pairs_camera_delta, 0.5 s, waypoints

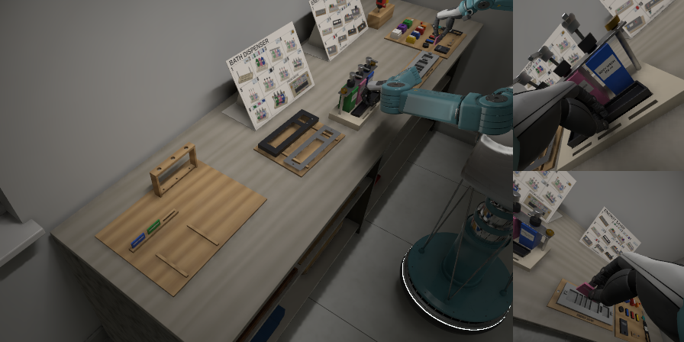R 753 -557 1771, -2 68 73, -65 -56 51, 0, tips 15 38 125, 25 53 126, 6 55 125. L 478 -288 1809, -11 63 77, 85 47 -26, 3, tips 14 -37 124, 24 -54 126, 6 -56 125. Base. Camera 1139, 1 -70 -72

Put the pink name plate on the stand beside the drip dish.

R: position x=+0 y=+0 z=+0 grip=-1 thumb thumb_x=+2 thumb_y=+7 thumb_z=-2 index index_x=-1 index_y=-4 index_z=-1 middle middle_x=+0 middle_y=-3 middle_z=-1 | L: position x=+0 y=+0 z=+0 grip=+12 thumb thumb_x=+1 thumb_y=+6 thumb_z=+0 index index_x=+0 index_y=-8 index_z=+0 middle middle_x=+0 middle_y=-5 middle_z=+0 | base forward=+0 left=+0 turn_left=+0.0
